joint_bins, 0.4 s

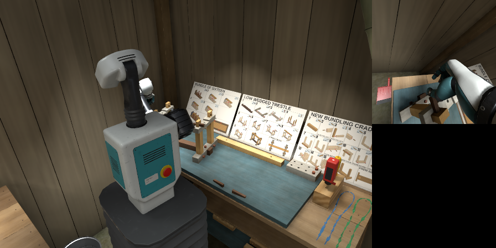R joints 53 14 69 -5 -86 20, 645 -397 257, 2 -1 -100, 87 -49 2, 15, tips 15 26 124, 15 68 126, 6 43 74, -10 40 66, -21 39 59. Torso joints 422. Base. Camera -743 345 960, 71 -53 -47, -62 -78 -7

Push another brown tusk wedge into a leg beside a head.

124 131 135 135 126 125 40 128 128 128 128 128 128 128 128 128 128 128 128 128 128 128 128 128 128 128
